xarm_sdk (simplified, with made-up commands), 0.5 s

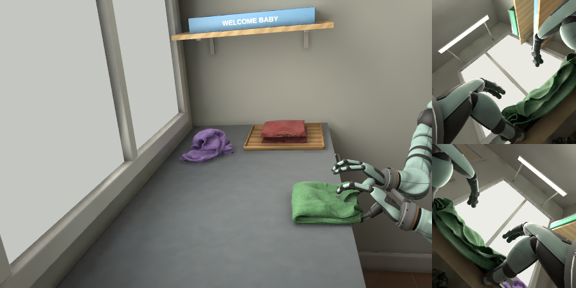R 488 -15 818, 91 16 -38, 37 7 92, 74, tips 13 -5 104, 18 82 106, 3 82 105. L 488 113 822, 90 -21 -38, -37 8 -93, 74, tips 13 5 104, 18 -82 105, 3 -81 105. Base. Camera 601 987 1290, 21 -92 -32, -98 -19 -9
right.set_servo_cartesian([488.0, -15.4, 817.9, 112.3, 0.0, 100.1])
right.set_gripper_position(783)
right.move_thumb(12.6, -5.2, 104.0)
right.move_index(17.8, 81.5, 105.7)
right.move_middle(3.3, 81.6, 104.9)
left.set_servo_cartesian([488.4, 112.6, 821.9, -112.2, -0.3, -103.2])
left.set_gripper_position(779)
left.move_thumb(12.6, 4.8, 104.0)
left.move_index(17.7, -81.9, 105.5)
left.move_middle(3.0, -81.4, 105.5)
base.move(0.0, 0.0, 0.0)

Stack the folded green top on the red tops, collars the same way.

right.set_servo_cartesian([490.3, -15.3, 830.2, 112.2, 0.0, 100.0])
right.set_gripper_position(734)
right.move_thumb(12.8, -0.7, 104.7)
right.move_index(17.8, 81.7, 105.6)
right.move_middle(3.3, 81.8, 104.9)
left.set_servo_cartesian([491.6, 112.7, 830.9, -112.1, -0.3, -103.2])
left.set_gripper_position(740)
left.move_thumb(12.9, 0.7, 105.4)
left.move_index(17.6, -81.1, 105.4)
left.move_middle(3.1, -81.1, 105.4)
base.move(-0.2, 0.0, 0.0)
